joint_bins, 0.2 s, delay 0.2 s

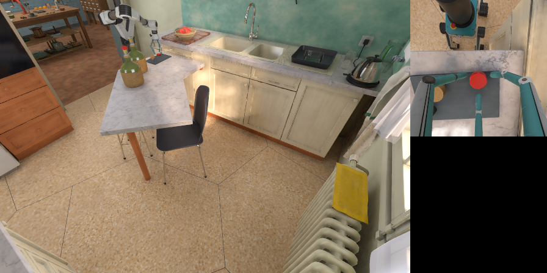R joints 113 -3 -113 124 92 -61 57, 338 158 800, 0 0 -100, 41 91 0, 66, tips 0 -39 199, 34 20 200, -34 20 200. Torso joints 274. Base. Camera 2306 -1116 1639, -51 52 -69, 72 69 -2

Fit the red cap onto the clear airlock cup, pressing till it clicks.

128 128 128 128 128 128 128 96 128 128 128 128 128 128 128 128 128 128 128 128 128
